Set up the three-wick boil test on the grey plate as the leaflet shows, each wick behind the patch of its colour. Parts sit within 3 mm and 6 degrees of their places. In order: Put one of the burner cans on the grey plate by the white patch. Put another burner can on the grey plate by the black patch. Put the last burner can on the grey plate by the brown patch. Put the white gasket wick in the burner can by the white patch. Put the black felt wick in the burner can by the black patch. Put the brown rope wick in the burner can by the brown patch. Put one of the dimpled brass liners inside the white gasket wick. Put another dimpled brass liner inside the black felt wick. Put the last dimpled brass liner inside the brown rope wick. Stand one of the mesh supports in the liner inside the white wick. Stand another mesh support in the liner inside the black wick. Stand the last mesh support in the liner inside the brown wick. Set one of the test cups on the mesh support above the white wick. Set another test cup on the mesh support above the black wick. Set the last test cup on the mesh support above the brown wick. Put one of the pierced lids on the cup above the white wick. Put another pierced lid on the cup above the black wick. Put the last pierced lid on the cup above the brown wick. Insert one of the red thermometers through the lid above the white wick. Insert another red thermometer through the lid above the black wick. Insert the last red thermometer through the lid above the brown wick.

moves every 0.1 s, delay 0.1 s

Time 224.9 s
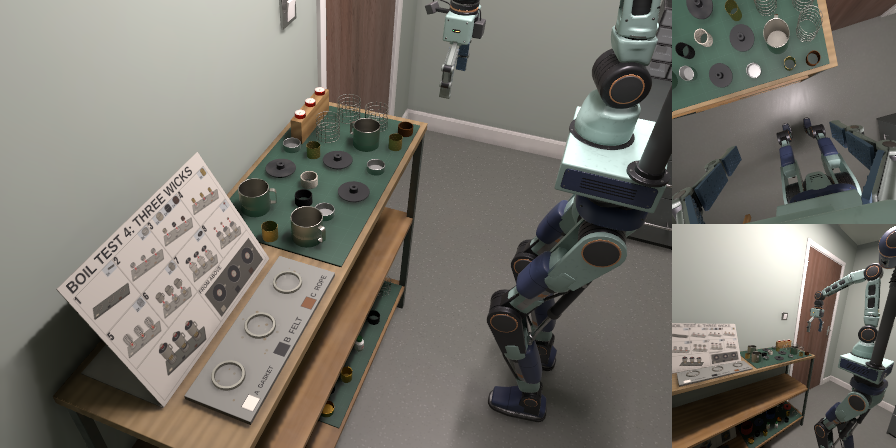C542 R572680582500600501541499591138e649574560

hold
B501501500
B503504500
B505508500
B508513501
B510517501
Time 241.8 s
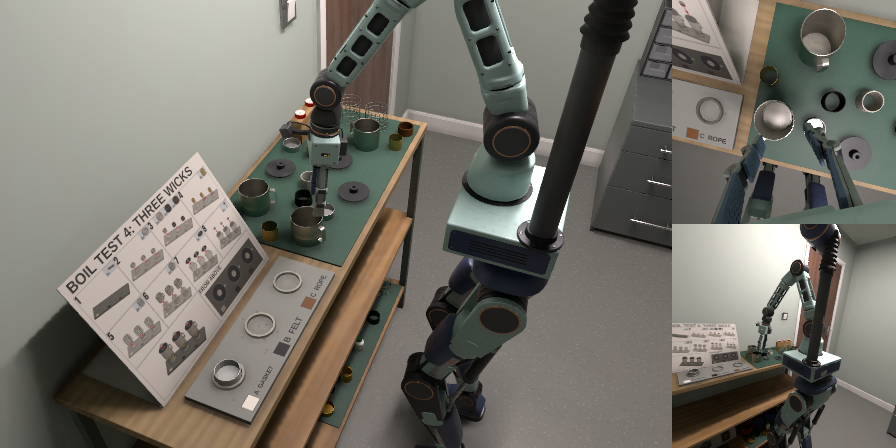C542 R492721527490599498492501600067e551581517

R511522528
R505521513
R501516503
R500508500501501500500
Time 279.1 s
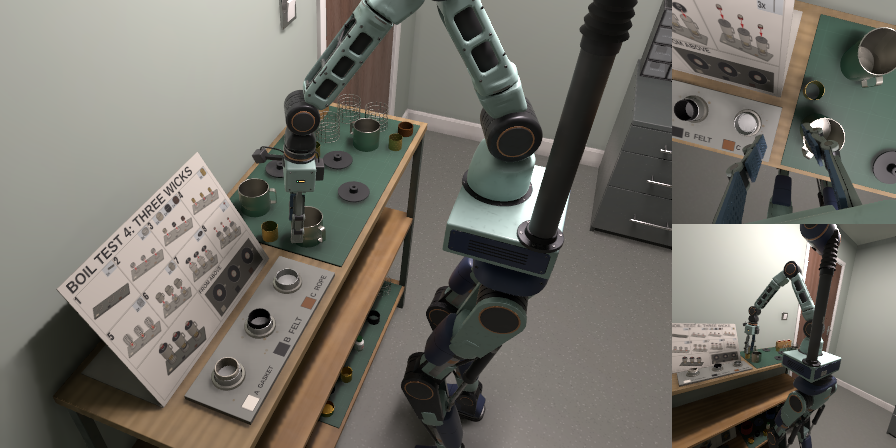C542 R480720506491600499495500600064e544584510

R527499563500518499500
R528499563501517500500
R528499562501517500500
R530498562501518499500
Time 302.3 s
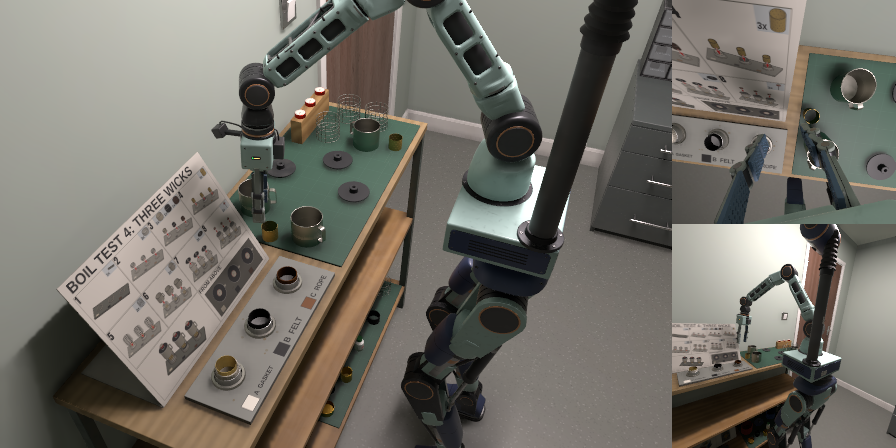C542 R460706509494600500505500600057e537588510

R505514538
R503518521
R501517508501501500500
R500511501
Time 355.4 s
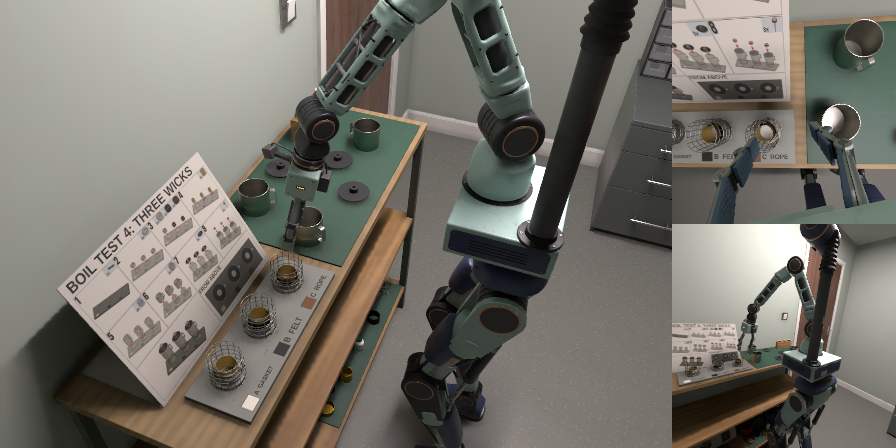C542 R477714492479598506527500596087e551581499

R508498529501532501500
R508500529502532501500
R508502529502532500500
R508504528501531500500
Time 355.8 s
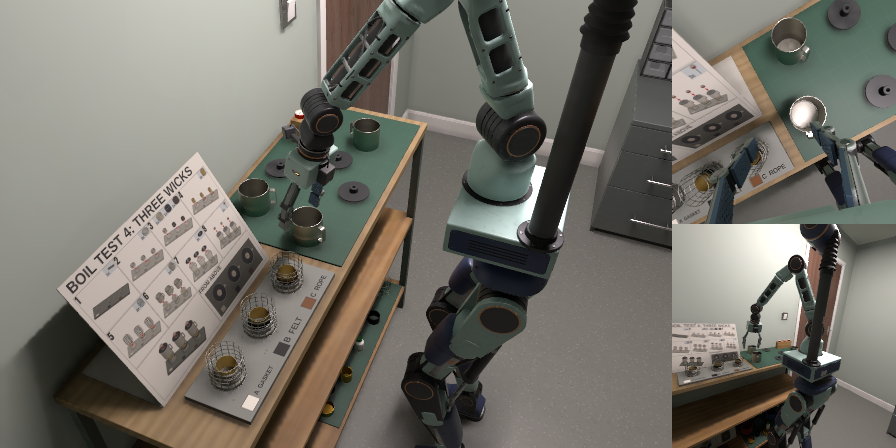C542 R481714505483597516569500572090e552581497

R506512526501527501500
R506520522502520500503
R504520514501511500500
R501516505
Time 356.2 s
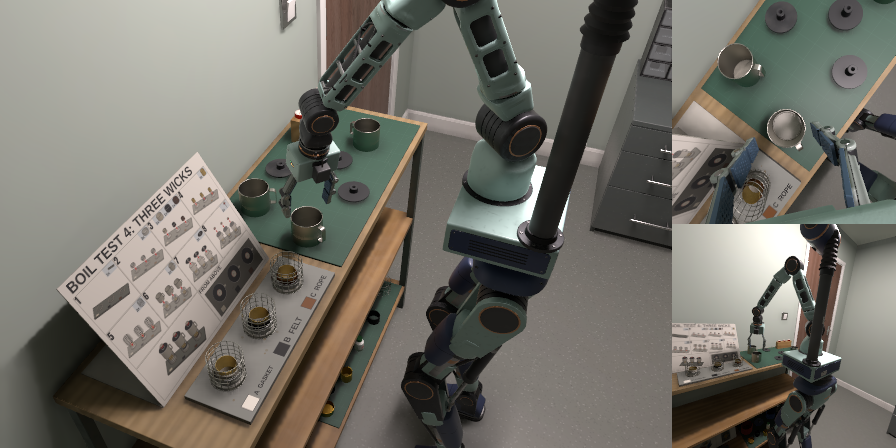C542 R484720515490597522590500543093e545584495

R501509501
hold
hold
R500500500
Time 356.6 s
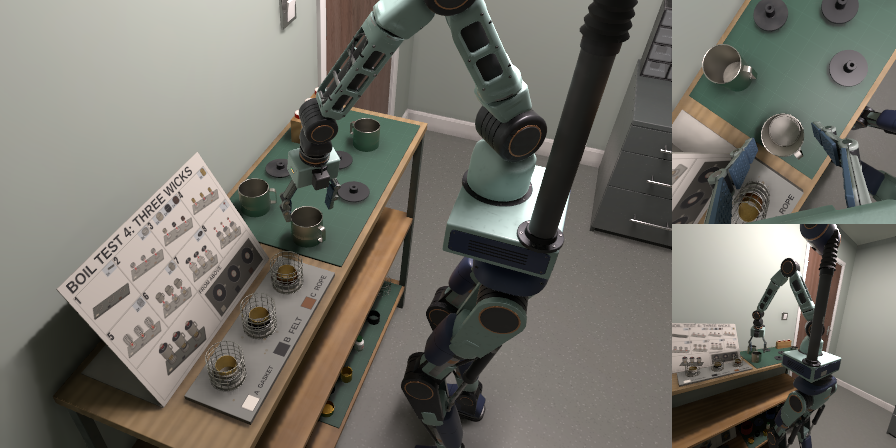C542 R484723516489597522590500543093e544585494

hold
R498503500
R496507501
R496514501
R498520500
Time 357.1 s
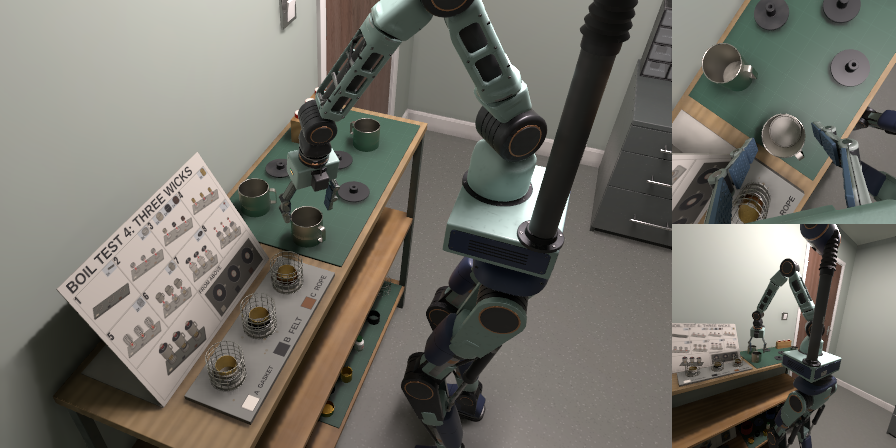C542 R483725516489597522590500543093e541587494

R500518500
R500511500
R500506500
R500503500500500500474
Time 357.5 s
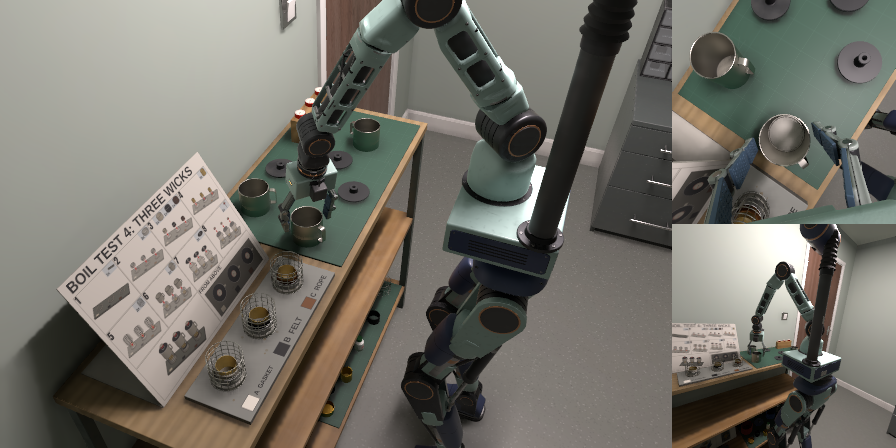C542 R483732516489597522590500543093e536590492

hold
hold
hold
hold
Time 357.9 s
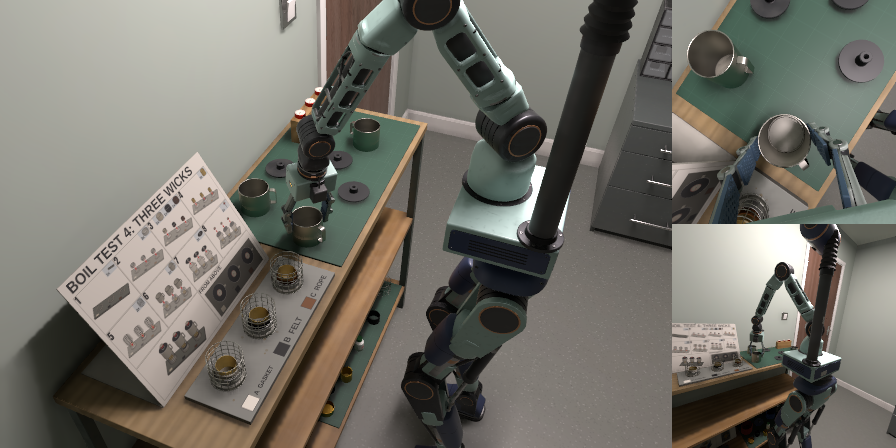C542 R483732516490597522590500543075e536590492

hold
hold
R500493500500500500490
R500483500
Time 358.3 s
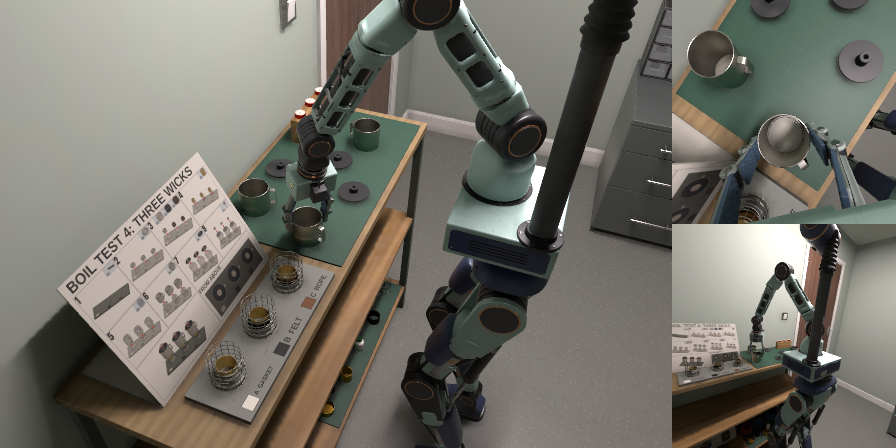C542 R483731516490597522590500543075e537590492

R500469499
R500458498
R496460486500497500500
R489467470500492500500
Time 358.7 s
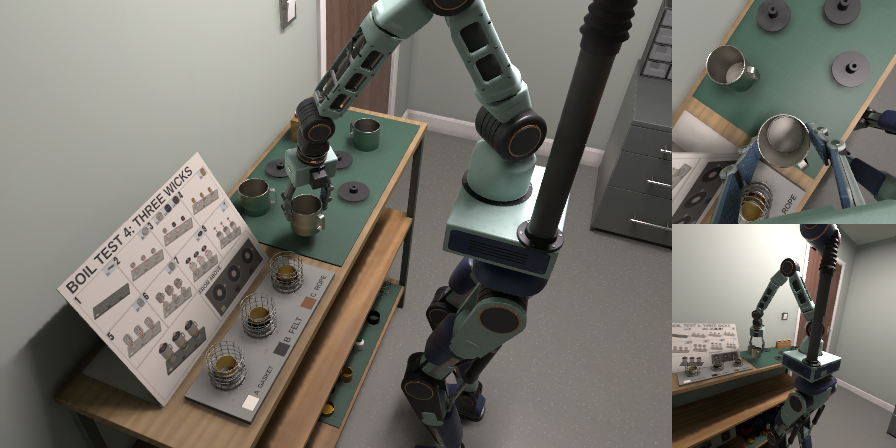C542 R482716514489597522590501544075e548583495

R483478455501483499500
R481487447500473499500
R480492445500467500500
R481493446499466501500
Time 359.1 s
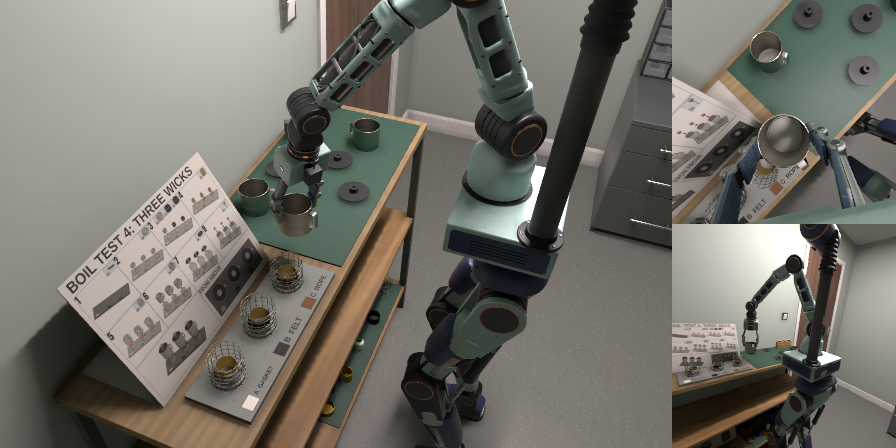C542 R475709495484597519573499568075e550582492

R481494447499465501500
R481495448499465500500
R481495448499466500500
R481495447499466500500
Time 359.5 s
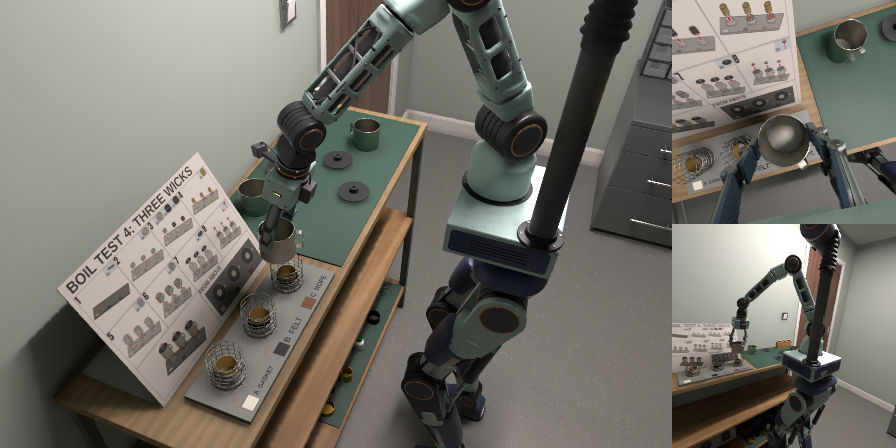C542 R467707472476597508529499596075e547584491

R482495448499466500500
R482495448498465500500
R482495448498465500500
R481495448499466501500
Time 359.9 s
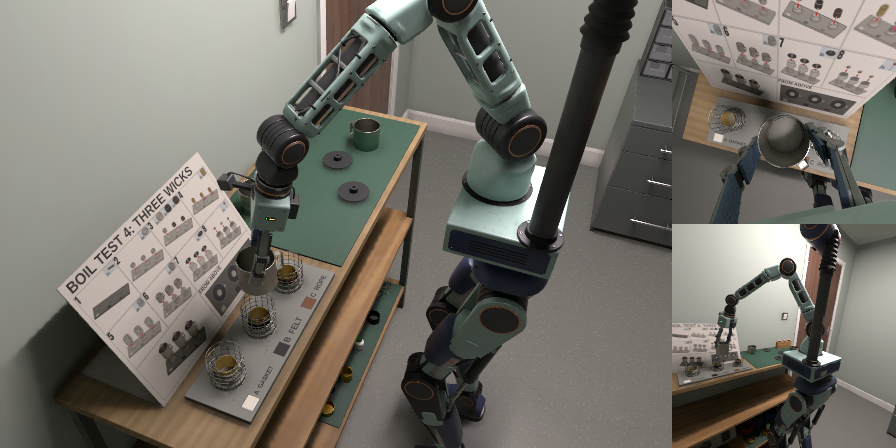C542 R458704446477597493471500596075e538590490

R480496446499467501500
R480499444499470500500
R483507452499478500500
R487516462499487501500
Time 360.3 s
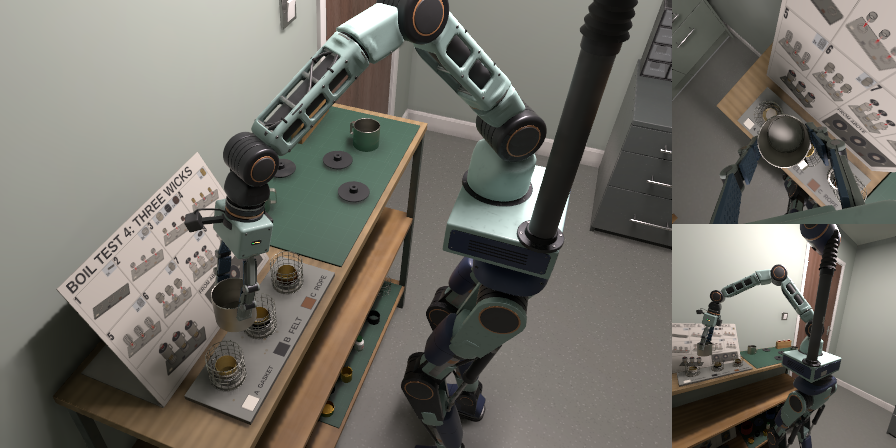C542 R450705424483597485434500575075e525602485

R493518477
R497516491499499501500
R500510500
hold
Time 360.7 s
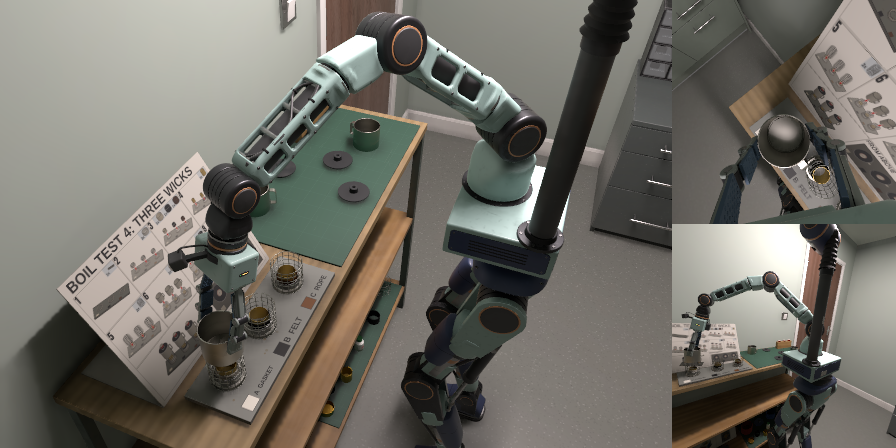C542 R448711418483597483430500571075e521607482

R500500500
hold
hold
R500502501
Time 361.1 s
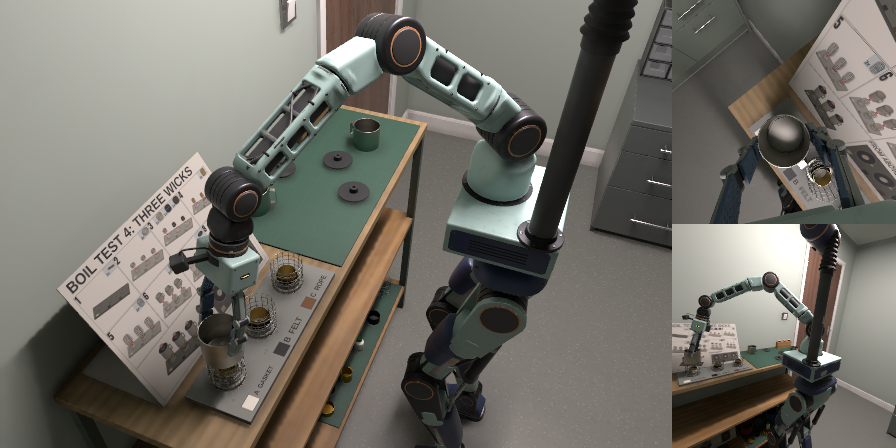C542 R448711417482597483430500572075e521607481

R501504501
R500505500
R500505499
R500505499
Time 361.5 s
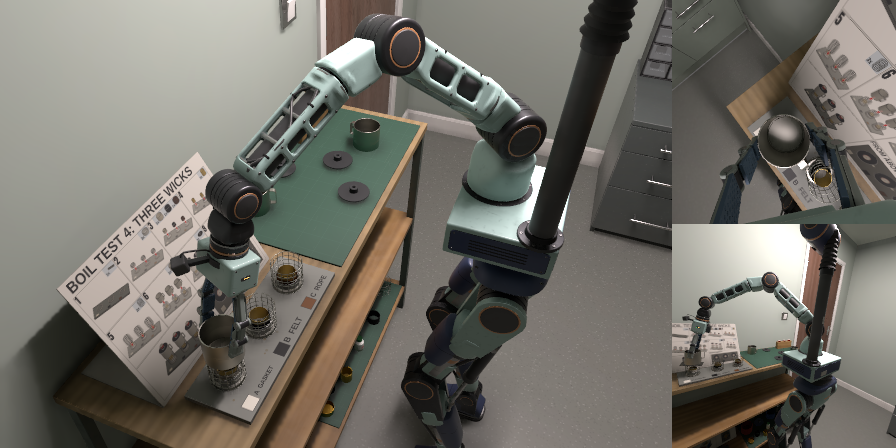C542 R448713418483597483430500572075e520608481

R500505500
hold
R500500500
hold
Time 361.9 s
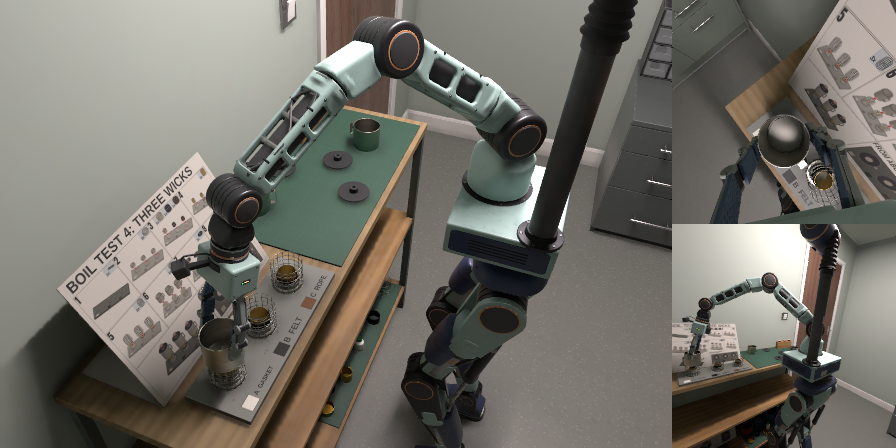C542 R448714417482597483430500572075e520608481

hold
hold
hold
hold
R500500500500500500511
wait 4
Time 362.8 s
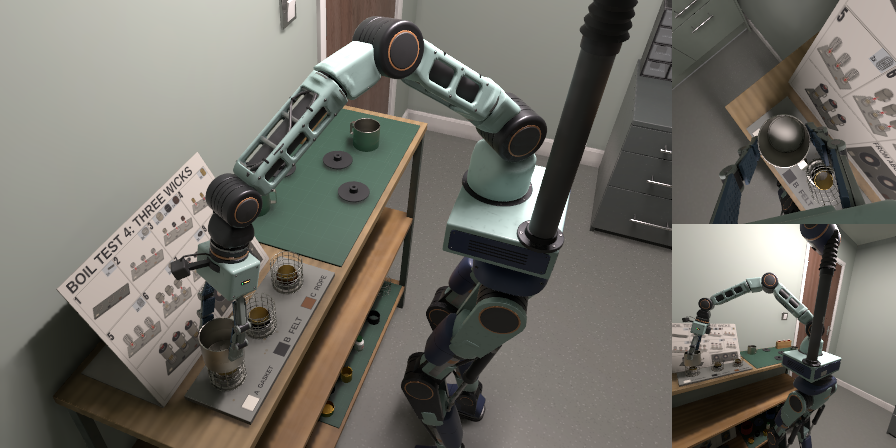C542 R448714417482597483430500572084e520609481

hold
hold
R501494500
R501486500
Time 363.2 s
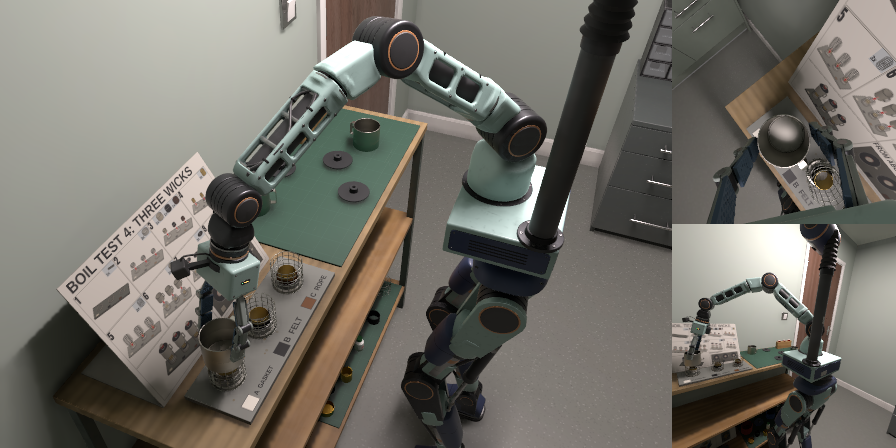C542 R448714417482597483430500572086e521608481

R502476503
R503469508500500500503
R511472522500503500503
R520481538500506500504
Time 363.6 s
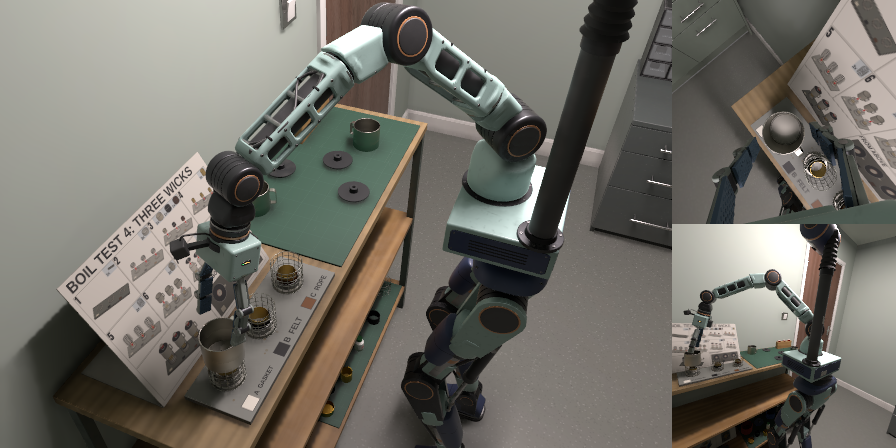C542 R450702422482597483432500573089e526601485

R526489551500511500500
R528495557501517499500
R527500560501520499500
R522501562501522499500
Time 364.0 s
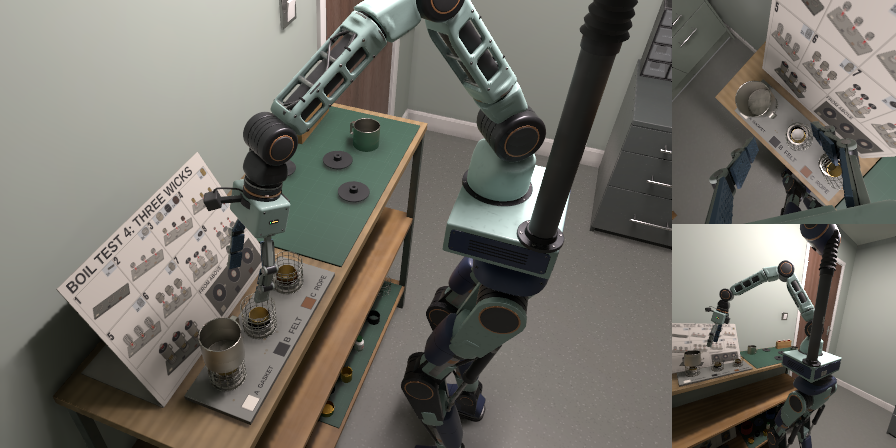C542 R462699446478597487450500587091e541587495

R517501564500523499500
R513502566501523499500
R508502567501523499500
R503501565501523499500
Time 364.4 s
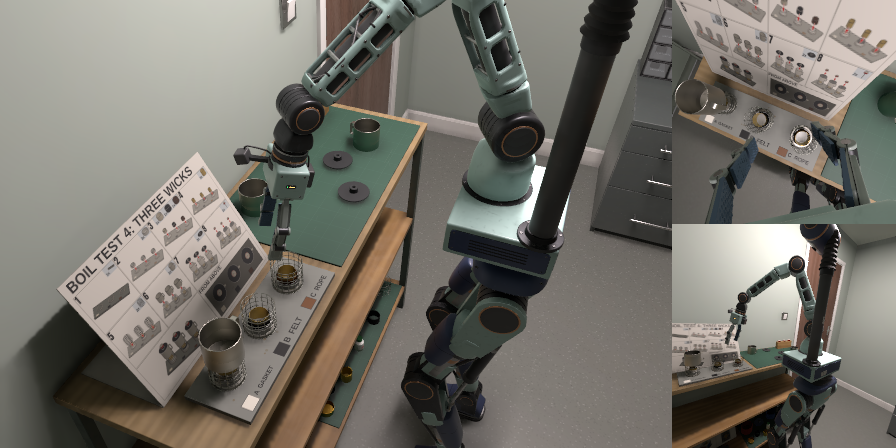C542 R468700474475597495482500598091e552580502

R498501567501523499500
R493502566501523499500
R488501565501523500500
R484501565501523500500
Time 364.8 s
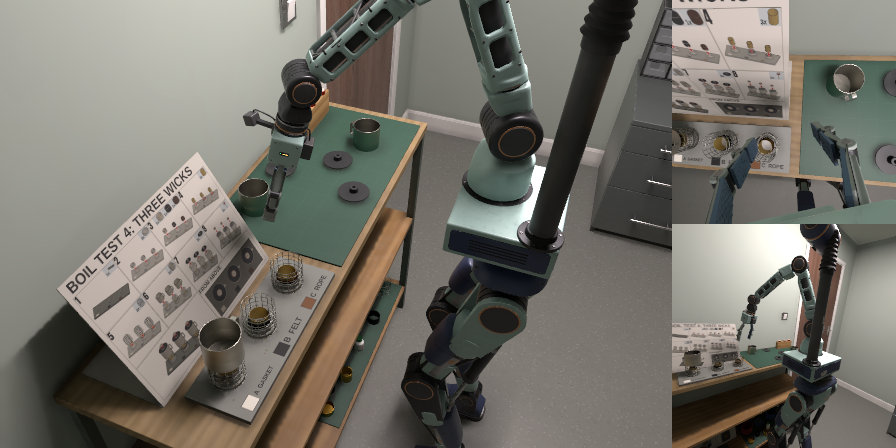C542 R465700507476597505521500598091e552580507

R480502564501522500500
R475502562501521500500
R473506558501517500500
R473510553500513500500
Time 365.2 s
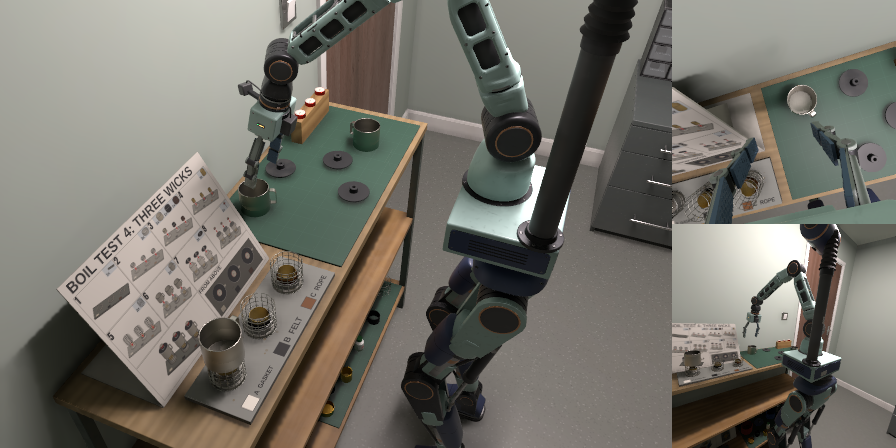C542 R455702530478597511546500589091e543585512

R479519541500508500500
R486528525501503501500
R493534511
R498538504501500501500
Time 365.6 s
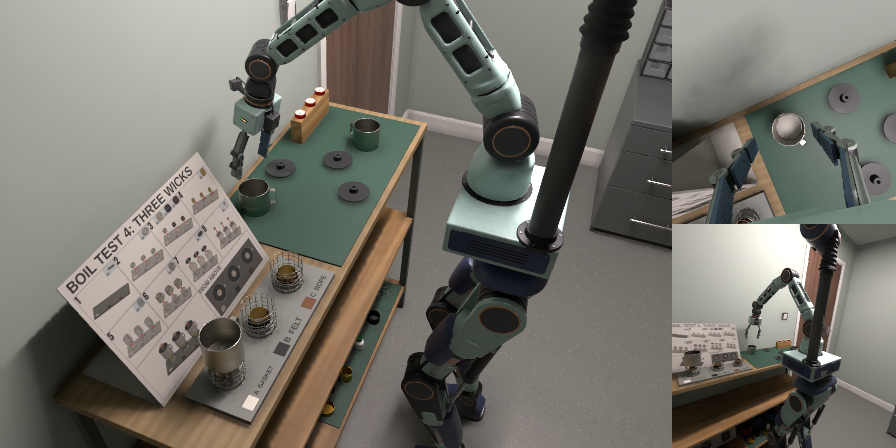C542 R449713543480597513553500585091e532593517

R500533500
R501523498
R501511499
hold
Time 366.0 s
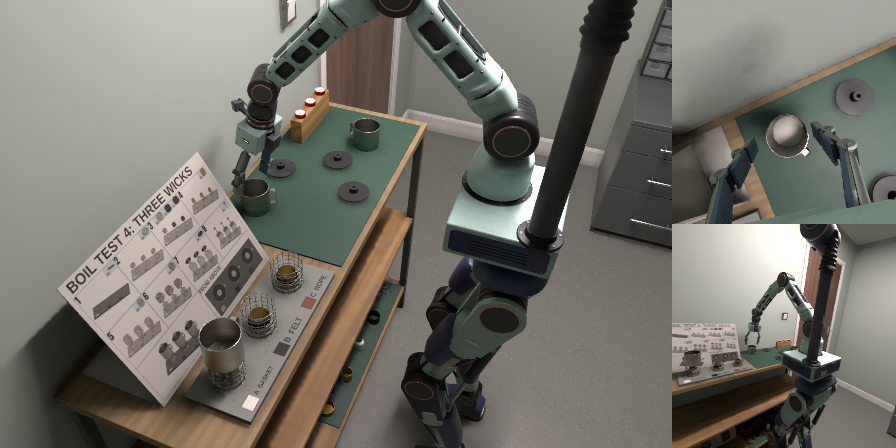C542 R449723543479597513553500585091e527597518

hold
hold
R500509500
R501518501
R501520502
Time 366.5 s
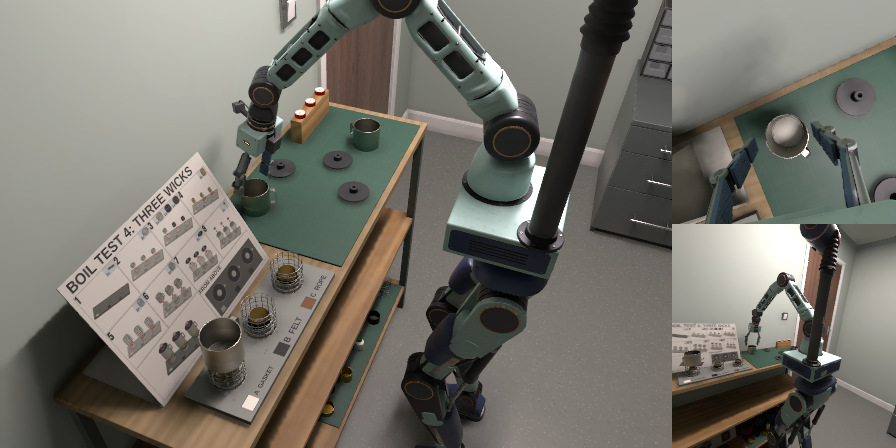C542 R449726543479597513552500585091e525599518

R501517501
R501510500
R500504500500500500476
R500501500
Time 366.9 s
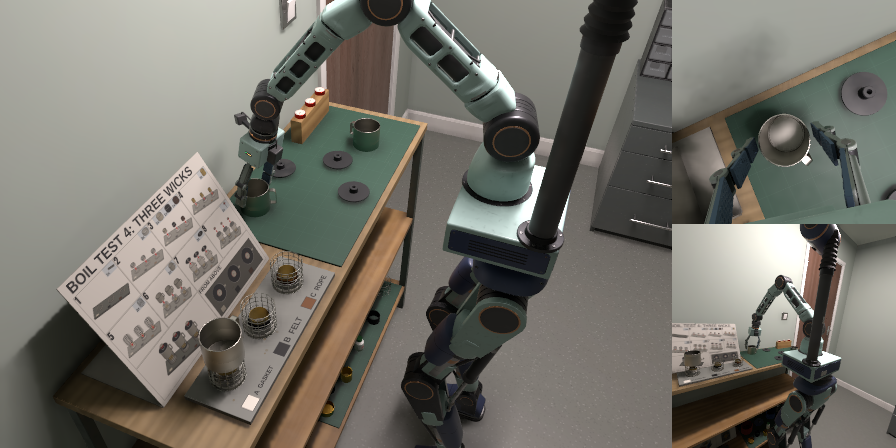C542 R449732543479597513552500585091e523601519

hold
hold
hold
hold
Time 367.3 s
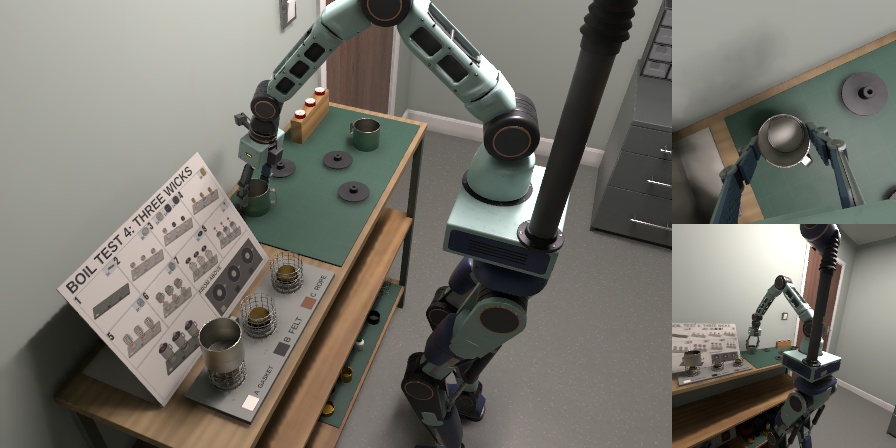C542 R449732543479597513553500585075e523601519

R500499500
R500491500500500500490
R500481500
R500464500
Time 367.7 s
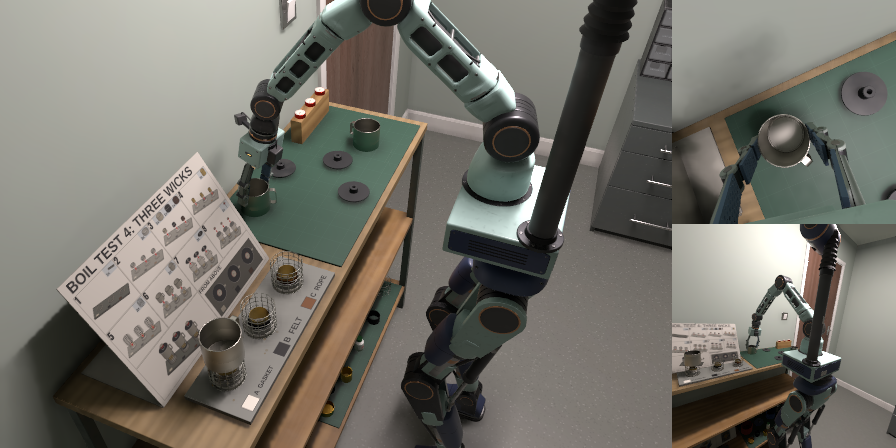C542 R449728543479597513553500585075e525599518

R500450500
R500442500
R501445498
R507454490500499500500
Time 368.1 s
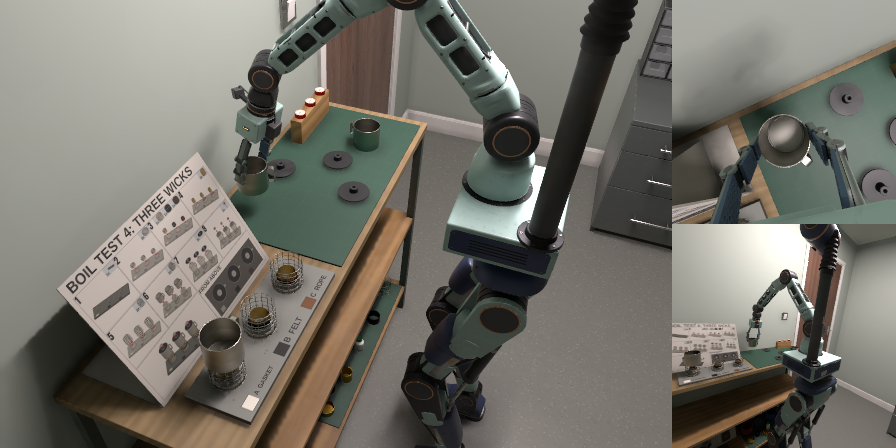C542 R450705543479597513553500585075e536590517

R516468480500496500500
R528479466500491500500
R536488454500485499500
R538495447500479499500
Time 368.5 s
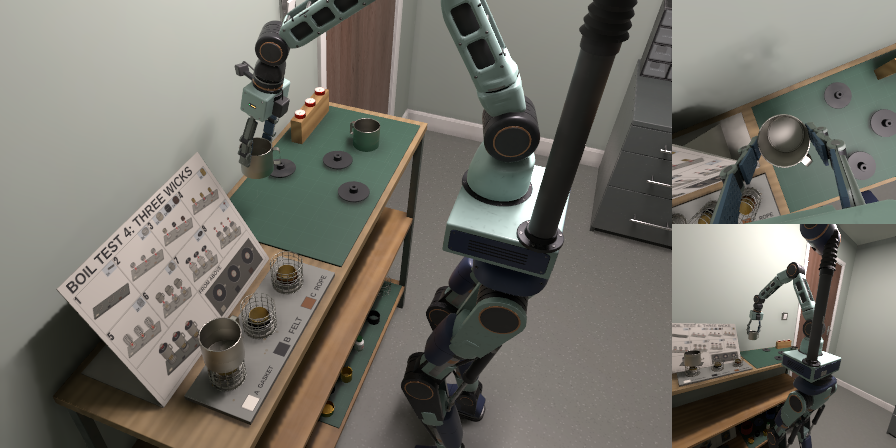C542 R461695529477597511541500591075e550581512

R536498442500476499500
R529500439499475499500
R522500435499475499500
R512501434499475499500
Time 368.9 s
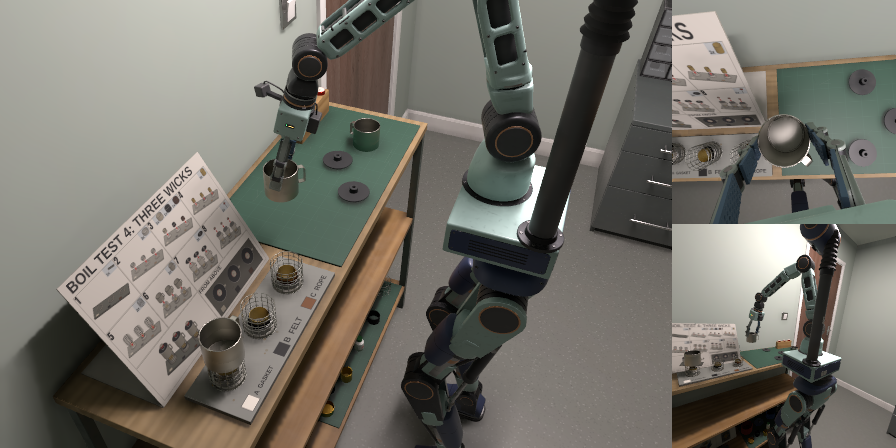C542 R473695507475597503510500600075e562577507

R504501432499474500500
R496501432499474499500
R488500434499475500500
R480502435499476500500
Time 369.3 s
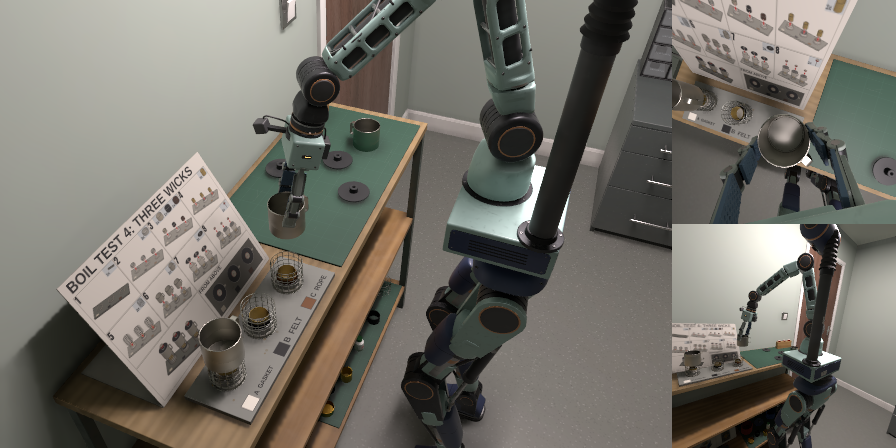C542 R472695474477597492467499594075e557578504

R474504439499478500500
R474510447499484500500
R478517457499490501500
R487525473499495502500
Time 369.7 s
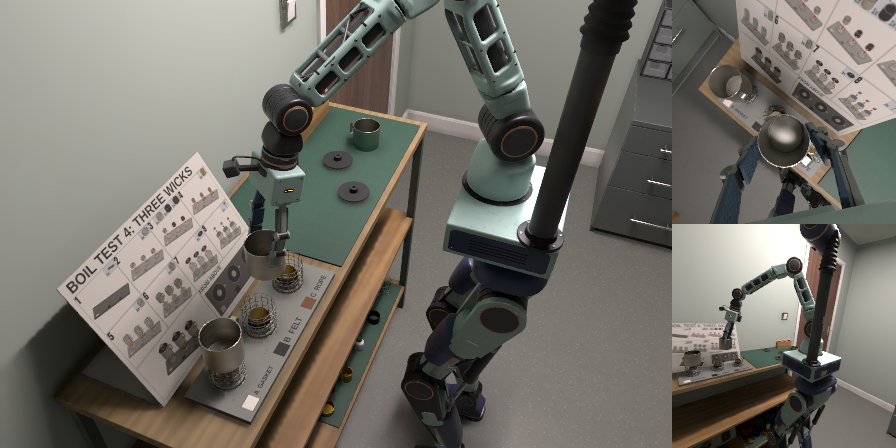C542 R462700451480597487445500583075e541586497

R494530489
R499527498
R500519501
R500509501
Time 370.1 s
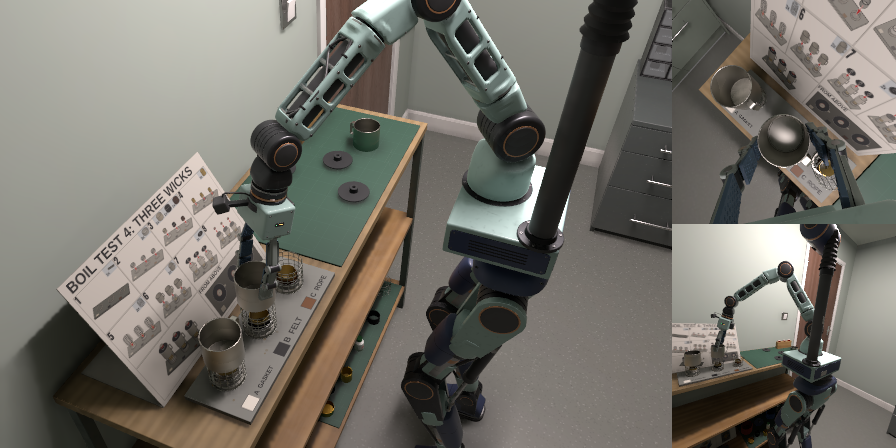C542 R461710447479597486443500582075e535591495

hold
hold
R500500501
R500502501
R500504501
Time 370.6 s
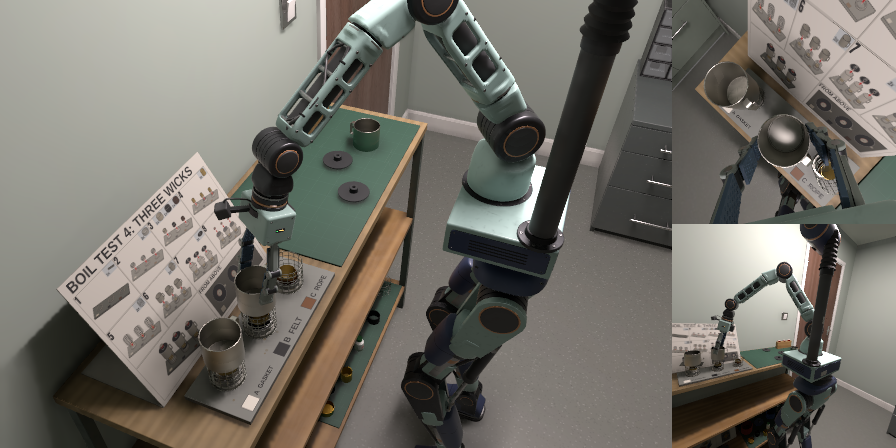C542 R461711448479597486443500582075e534591495

R500505500
R500505500
R500505500
R500505500
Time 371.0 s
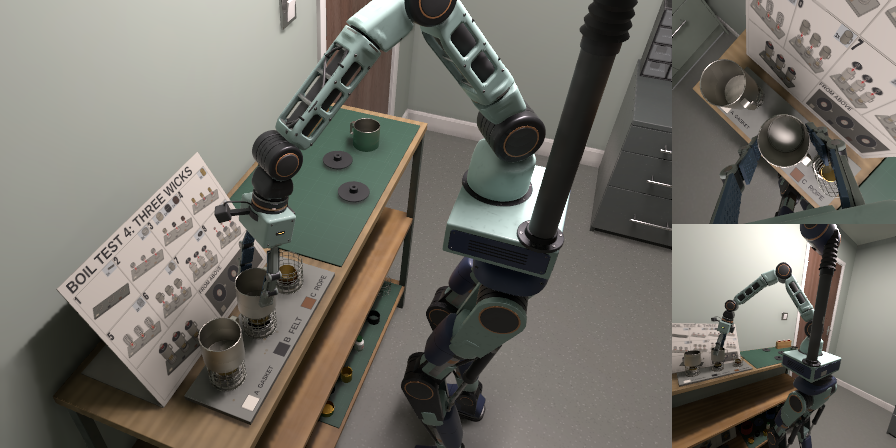C542 R461714448479597486443500582075e533592494

R500503500
R500500500
hold
hold
hold
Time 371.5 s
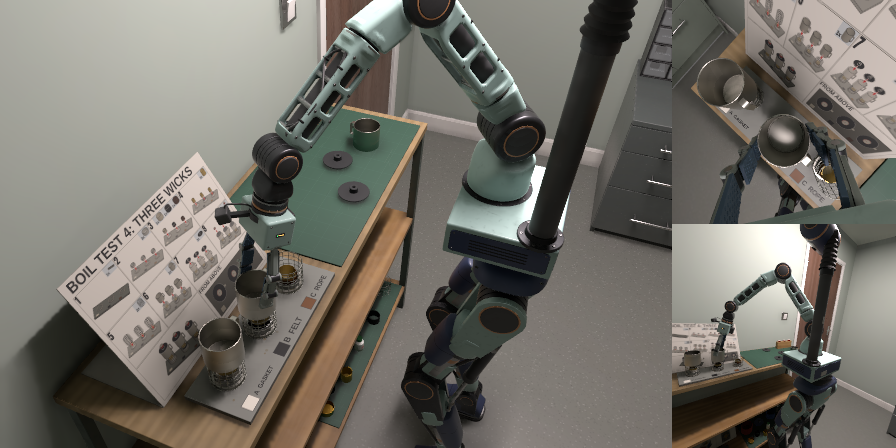C542 R460714448479597486443500582075e533592494

hold
hold
R500500500500500500511
hold
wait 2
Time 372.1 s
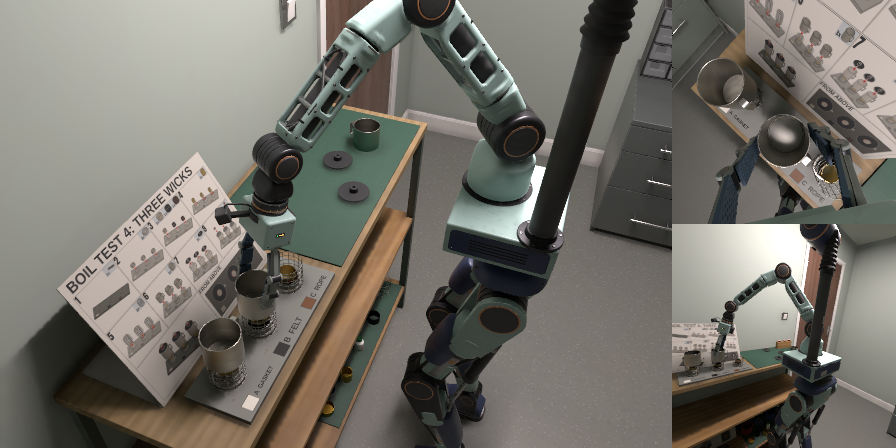C542 R460714448479597486443500582086e533592494

R500499500
R500492500
R500484500
R502475504
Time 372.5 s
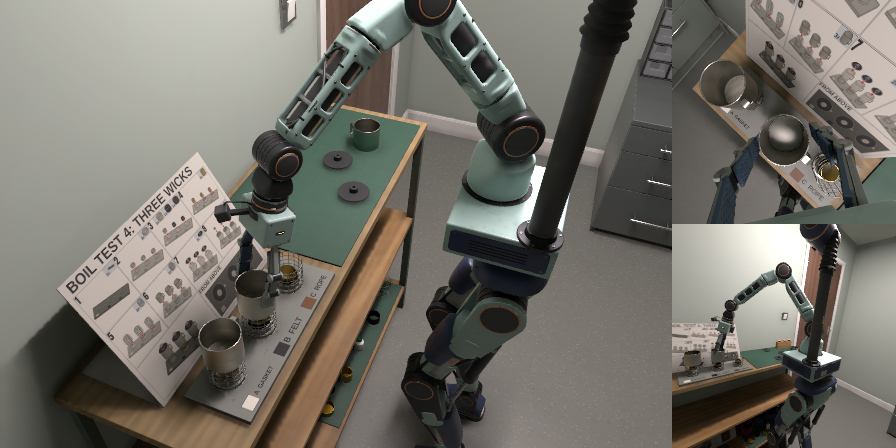C542 R460711448479597486443500582086e535591495

R504470510500500499503
R509474526500500499503
R515485542500501500504
R520495555500502500500
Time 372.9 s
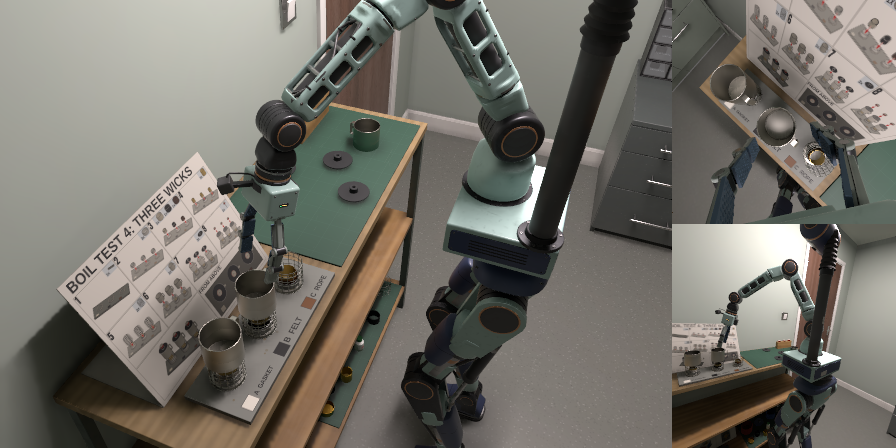C542 R466701461479597486444500583091e544584501

R522501561500503500500
R523504562500503499500
R523505562500504499500
R522505562500505500500
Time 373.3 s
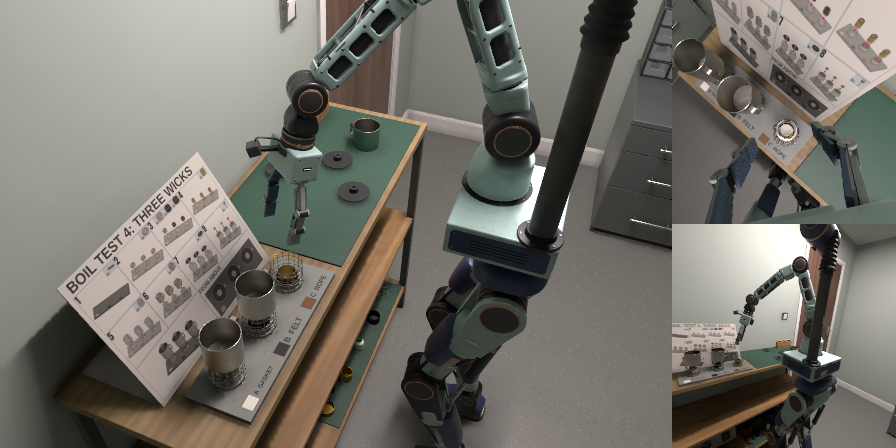C542 R474702485478597487448500586091e556579510

R522505561501505500500
R522505561501504499500
R523505563500504499500
R523505562500505499500
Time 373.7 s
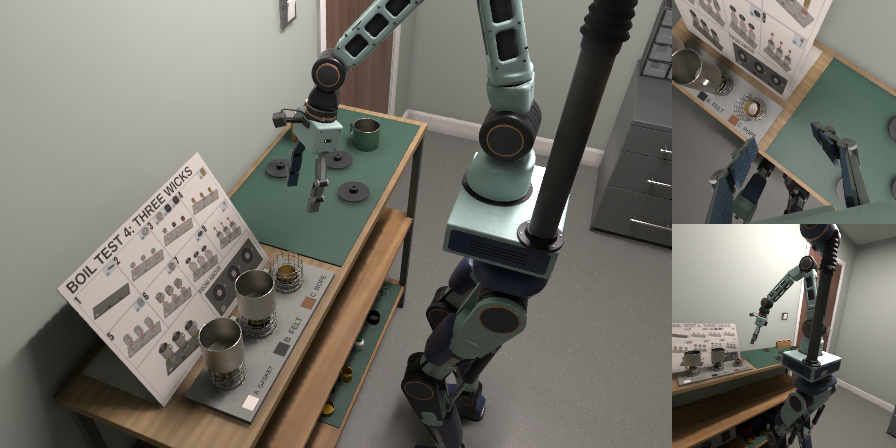C542 R484704512478597488454501589091e564577516

R523505561501505500500
R522506561501504500500
R522506562501504499500
R522505563501505499500
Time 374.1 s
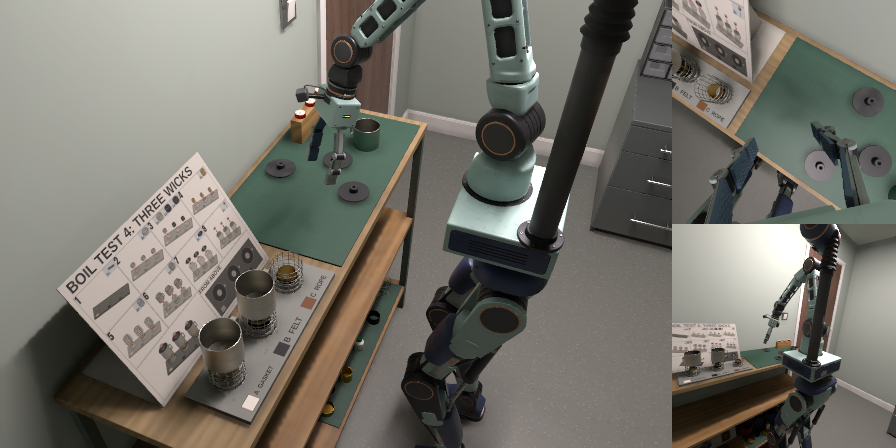C542 R494707540477597489460501592091e567577522

R522505562501505500500
R523505562501505500500
R522505563501505500500
R523506563501505500500
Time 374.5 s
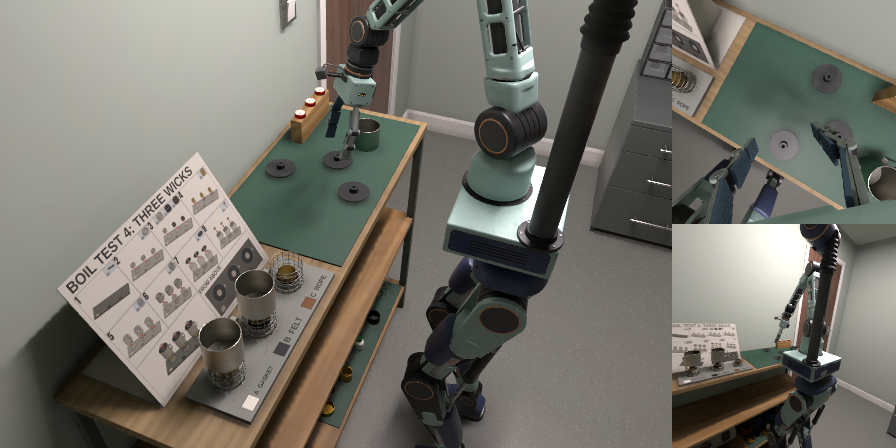C542 R504709566476597491467500594091e567579532

R523506563501505500500
R523505562501504500500
R522505562501504500500
R521508560
